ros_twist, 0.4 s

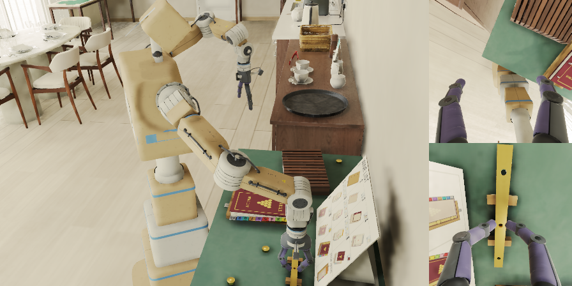R 291 -615 22, 0 0 -100, -88 48 0, 15, tips 0 -15 145, 0 16 146. L 394 111 304, 0 0 -100, 0 -100 0, 126, tips 0 75 146, 0 -74 147. Base. Camera -166 -1446 1007, 22 85 -48, 96 -28 -6

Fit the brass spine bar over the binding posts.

right_twist: {linear: {x: 0.005, y: 0.048, z: 0.097}, angular: {x: 0.00, y: 0.00, z: -0.22}}
right_gripper: {position: 0.000}
right_thumb: {thumb_x: 0.000, thumb_y: 0.000, thumb_z: 0.000}
right_index: {index_x: 0.000, index_y: 0.000, index_z: 0.000}
left_twist: {linear: {x: -0.001, y: 0.000, z: 0.000}, angular: {x: 0.00, y: 0.00, z: 0.00}}
left_gripper: {position: 0.126}
left_thumb: {thumb_x: 0.000, thumb_y: 0.000, thumb_z: 0.000}
left_index: {index_x: 0.000, index_y: 0.000, index_z: 0.000}
cmd_vel: {linear: {x: 0.000, y: 0.000}, angular: {z: 0.000}}
